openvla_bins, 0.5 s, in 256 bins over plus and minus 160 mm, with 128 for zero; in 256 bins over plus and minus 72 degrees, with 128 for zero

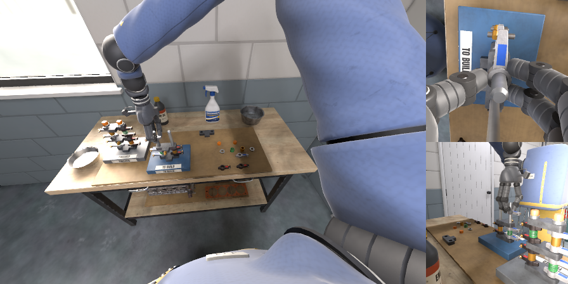R -269 -25 666, 0 70 71, -13 -71 70, 16, tips 0 -20 176, 15 19 177, -15 18 177. Base. Head -15 45. Camera 656, 0 -70 -72

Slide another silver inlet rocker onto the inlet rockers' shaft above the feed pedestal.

128 149 150 128 128 128 2 128 122 130 128 133 130 128 132 129 128 128 128 128 128
